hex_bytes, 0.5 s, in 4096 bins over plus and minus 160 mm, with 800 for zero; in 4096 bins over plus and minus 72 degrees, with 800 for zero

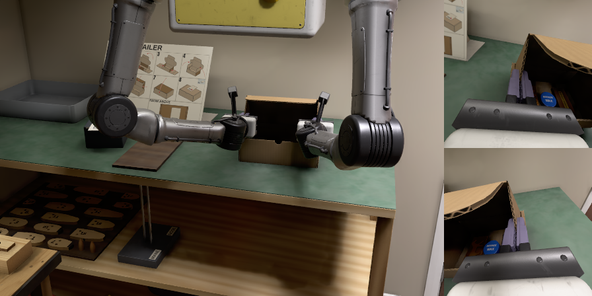R 269 507 1376, 23 11 97, 97 -1 -23, 2. L 64 508 1427, 26 12 96, 96 2 -26, 2. Base. Camera 1468, 0 39 92, 100 1 0

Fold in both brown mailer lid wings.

7F480C7FC800800800CE67FB8057FC7FA8067FDFF1800800800
